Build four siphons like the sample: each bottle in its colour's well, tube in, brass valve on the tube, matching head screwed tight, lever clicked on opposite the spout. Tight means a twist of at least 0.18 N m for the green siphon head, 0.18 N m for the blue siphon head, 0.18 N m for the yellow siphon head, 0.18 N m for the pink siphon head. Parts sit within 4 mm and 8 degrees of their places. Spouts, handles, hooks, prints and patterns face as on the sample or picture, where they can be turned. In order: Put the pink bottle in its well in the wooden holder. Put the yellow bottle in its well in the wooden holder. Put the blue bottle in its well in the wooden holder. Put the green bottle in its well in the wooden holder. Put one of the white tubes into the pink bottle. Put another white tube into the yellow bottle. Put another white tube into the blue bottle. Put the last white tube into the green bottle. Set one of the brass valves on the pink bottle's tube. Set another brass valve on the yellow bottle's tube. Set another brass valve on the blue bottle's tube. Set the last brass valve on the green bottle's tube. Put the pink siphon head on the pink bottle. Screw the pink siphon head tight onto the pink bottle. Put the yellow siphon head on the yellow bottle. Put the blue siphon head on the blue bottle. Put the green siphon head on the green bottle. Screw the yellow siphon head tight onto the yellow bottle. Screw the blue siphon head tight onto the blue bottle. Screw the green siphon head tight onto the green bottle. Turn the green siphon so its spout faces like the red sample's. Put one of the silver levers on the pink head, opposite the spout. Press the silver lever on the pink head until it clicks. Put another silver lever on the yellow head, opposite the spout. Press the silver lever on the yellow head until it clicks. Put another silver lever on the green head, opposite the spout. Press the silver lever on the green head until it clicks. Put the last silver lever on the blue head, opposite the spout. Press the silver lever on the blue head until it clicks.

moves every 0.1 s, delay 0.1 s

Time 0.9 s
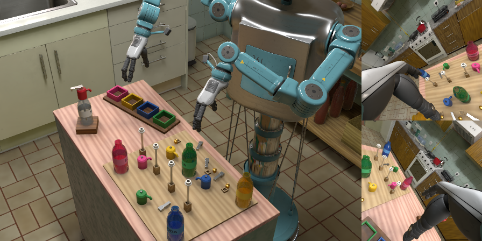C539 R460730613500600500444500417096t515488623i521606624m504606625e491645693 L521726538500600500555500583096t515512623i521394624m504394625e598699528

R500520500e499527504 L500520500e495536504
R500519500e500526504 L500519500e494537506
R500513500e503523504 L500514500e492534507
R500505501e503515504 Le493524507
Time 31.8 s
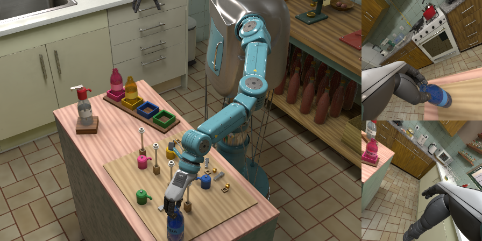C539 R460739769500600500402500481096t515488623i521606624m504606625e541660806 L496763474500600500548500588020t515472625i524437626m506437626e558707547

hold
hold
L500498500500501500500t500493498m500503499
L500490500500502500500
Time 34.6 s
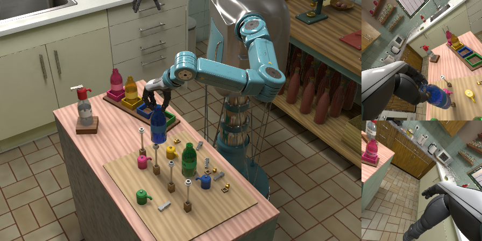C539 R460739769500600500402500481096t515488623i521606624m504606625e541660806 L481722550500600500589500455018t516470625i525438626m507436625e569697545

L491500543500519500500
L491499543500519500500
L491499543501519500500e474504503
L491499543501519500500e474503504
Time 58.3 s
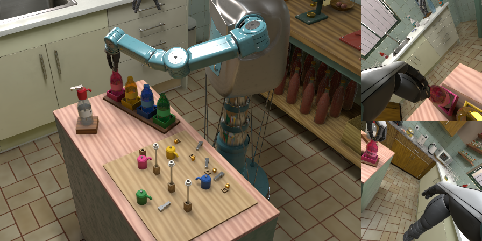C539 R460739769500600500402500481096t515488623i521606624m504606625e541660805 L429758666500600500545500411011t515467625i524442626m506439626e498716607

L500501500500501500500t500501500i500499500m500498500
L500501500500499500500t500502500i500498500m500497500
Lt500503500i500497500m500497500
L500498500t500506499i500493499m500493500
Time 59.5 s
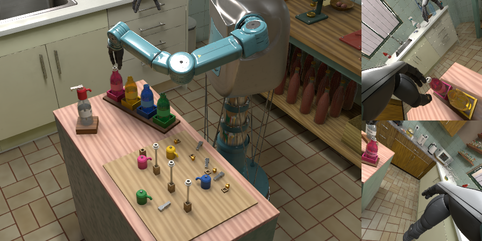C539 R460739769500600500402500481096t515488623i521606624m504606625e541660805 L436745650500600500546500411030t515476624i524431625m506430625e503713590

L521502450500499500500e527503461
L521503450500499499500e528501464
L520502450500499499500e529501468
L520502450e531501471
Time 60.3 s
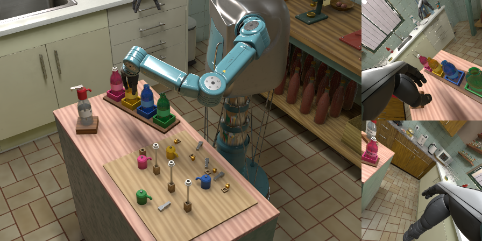C539 R460739769500600500402500481096t515488623i521606624m504606625e541660805 L453747606500600500548500412030t515476624i524431625m506430625e527715561

L521502451
L521502450500499499500
L521502450
L520502450500498500500
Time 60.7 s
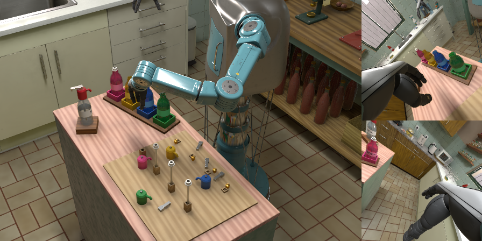C539 R460739769500600500402500481096t515488623i521606624m504606625e541660805 L462748585500600500549501413030t515476624i524431625m506430625e540714553

L520503450
L521503450e519491493
L521504451499499500500
L520506453
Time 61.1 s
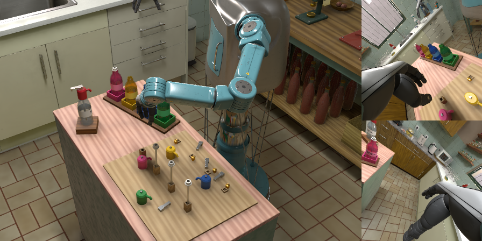C539 R460739769500600500402500481096t515488623i521606624m504606625e541660805 L471749563500600501551501414030t515476624i524431625m506430625e550711549

L515512464500499499500
L509516477
L504511489
L502504497499500500500
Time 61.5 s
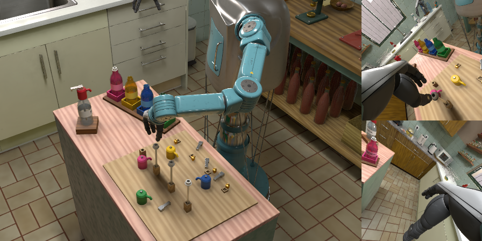C539 R460739769500600500402500481096t515488623i521606624m504606625e541660805 L478753547500600501552501415030t515476624i524431625m506430625e553710549

hold
hold
L499500500
hold
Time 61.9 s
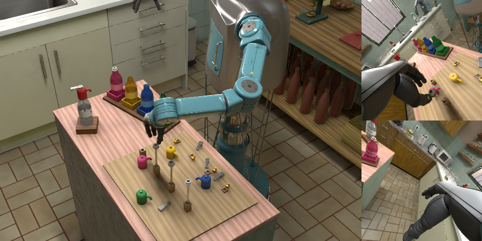C539 R460739769500600500402500481096t515488623i521606624m504606625e541660805 L478754547500600500552500415030t515476624i524431625m506430625e553710548

L500504501
L500511501
L500517500
L500519500
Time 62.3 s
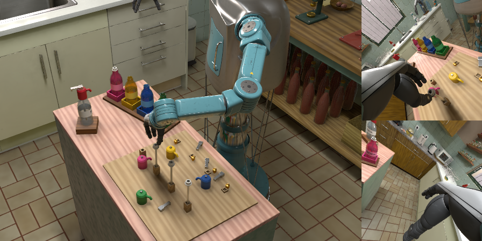C539 R460739769500600500402500481096t515488623i521606624m504606625e541660805 L478756547500600500552500415030t515476624i524431625m506430625e553711549

L500516500t500495500i500505500m500505500
L500508500
L500503500i500505500m500505500
Lt500496500i500505500m500505500
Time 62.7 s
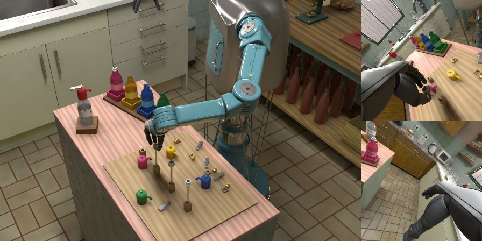C539 R460739769500600500402500481096t515488623i521606624m504606625e541660805 L478763547500600500552500415023t515472624i524434625m506434626e553713549

Lt500496500i500505500m500505500
Li500505500m500506500
Lt500496500i500506500m500506500
Lt500499500i500501500m500501500
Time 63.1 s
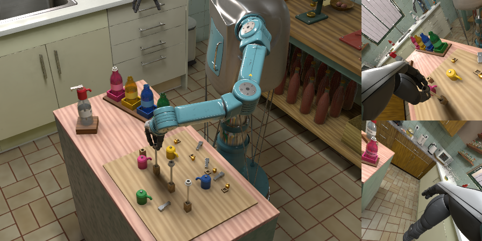C539 R460739769500600500402500481096t515488623i521606624m504606625e541660805 L478763547500600500552500415015t515469624i524440626m506439626e553713549

Lt500494498i499502499m500501498
Lt500493498m500501498
Lt500492498i499504499m500504499
hold
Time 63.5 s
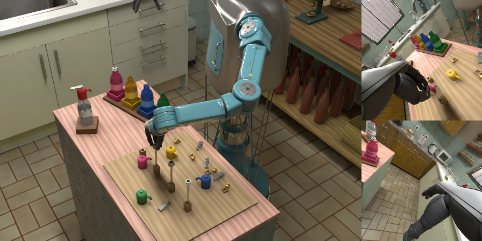C539 R460739769500600500402500481096t515488623i521606624m504606625e541660805 L478763547500600500552500415013t515468624i524441626m506440625e553713549

L500495500t501494499
L500485500
L500474500
L500464500
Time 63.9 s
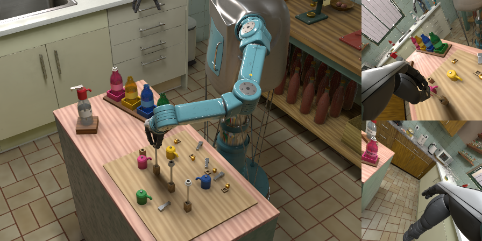C539 R460739769500600500402500481096t515488623i521606624m504606625e541660805 L478760547500600500552500415012t515468625i524441626m506441626e553712549

L499463504
L496469513
L492477525500501499500e497494500
L488482538e493494500
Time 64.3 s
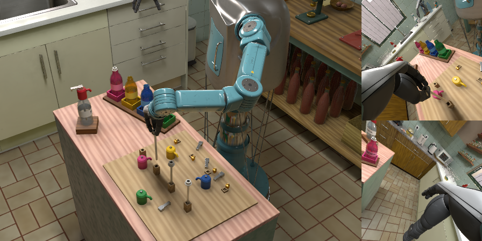C539 R460739769500600500402500481096t515488623i521606624m504606625e541660805 L478747548500600500552500415012t515468625i524441626m506441626e553708548

L485485547500501500500e491499502
L485486550e488501503
L485487549501502500500
L485487549
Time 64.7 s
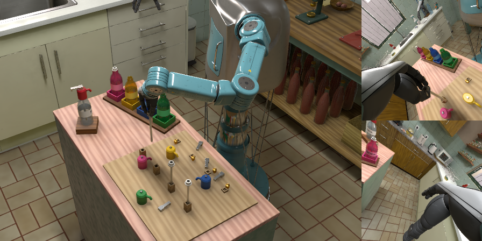C539 R460739769500600500402500481096t515488623i521606624m504606625e541660805 L472739568500600499551499414012t515468625i524441626m506441626e549707549

L484487550
L485487550500501501500
L485487550
L485487550500501500500
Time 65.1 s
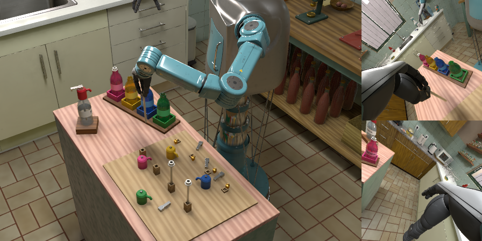C539 R460739769500600500402500481096t515488623i521606624m504606625e541660805 L465733589500600500549499413012t515468625i524441626m506441626e539708553

L485488550501502500500
L485488550e470495518
L485487550500501500500
L485487550500501500500
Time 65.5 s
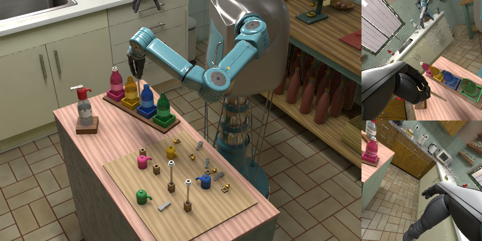C539 R460739769500600500402500481096t515488623i521606624m504606625e541660805 L460728608500600500547500412012t515468625i524441626m506441626e526708560

L485487550
L485487550500501501500
L485489550
L486491550501501500500
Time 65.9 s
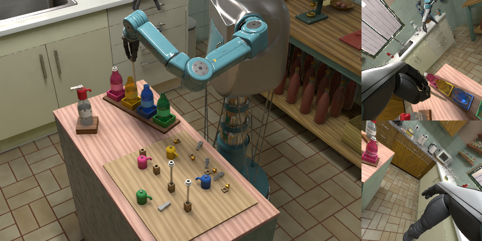C539 R460739769500600500402500481096t515488623i521606624m504606625e541660805 L453722632501600499546499411012t515468625i524441626m506441626e512704572

L488497542501501500500
L491506529500501501500
L495508516500501501500
hold
